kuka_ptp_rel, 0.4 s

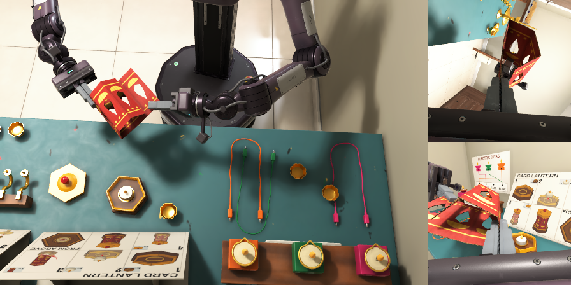R joints 9 71 -26 110 -4 27 -119, 555 -193 1007, 59 81 0, 81 -59 5, 1. L joints 44 32 -32 96 -63 13 -25, 532 -26 1022, 11 -95 -28, 32 -23 92, 1. Torso joints 672. Camera 1007 241 2035, -37 -7 -92, -24 97 2

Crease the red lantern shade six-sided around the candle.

R: PTP_REL {A1 -0.99, A2 6.14, A3 3.10, A4 6.68, A5 2.74, A6 -3.85, A7 -1.76}
R: GRIP(0.0)
L: PTP_REL {A1 3.64, A2 -2.36, A3 -2.20, A4 -4.33, A5 -1.26, A6 -0.69, A7 0.52}
L: GRIP(0.0)
